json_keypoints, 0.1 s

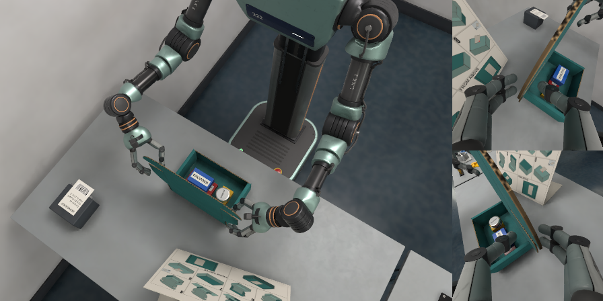R 627 -159 207, 31 70 -64, 85 -50 -13, 35, tips 0 -26 146, 12 25 147, -12 26 146. L 629 159 206, 32 -70 -64, -85 -51 14, 33, tips 0 25 145, 12 -25 146, -12 -25 147. Base. Camera 838 317 1390, -30 -24 -92, -55 83 -3
{"right": {"points": [589.7, -242.5, 283.8, 603.5, -144.7, 210.3, 650.5, -172.3, 202.9], "thumb": [0.0, -26.5, 145.5], "index": [11.5, 25.4, 146.6], "middle": [-11.5, 25.7, 146.2]}, "left": {"points": [590.6, 243.2, 283.0, 606.0, 145.9, 209.6, 651.1, 172.9, 202.4], "thumb": [0.0, 25.0, 145.2], "index": [11.5, -25.0, 146.0], "middle": [-11.5, -25.3, 146.7]}, "base": [0.0, 0.0, 0.000]}

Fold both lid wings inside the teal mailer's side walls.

{"right": {"points": [590.0, -242.7, 283.8, 604.1, -145.1, 210.2, 650.4, -172.3, 202.9], "thumb": [0.0, -24.6, 145.6], "index": [11.5, 23.6, 146.8], "middle": [-11.5, 24.1, 146.3]}, "left": {"points": [590.7, 243.3, 283.0, 606.0, 145.9, 209.6, 651.4, 173.1, 202.3], "thumb": [0.0, 24.1, 145.5], "index": [11.5, -24.1, 146.7], "middle": [-11.5, -22.9, 146.9]}, "base": [0.0, -0.1, 0.000]}
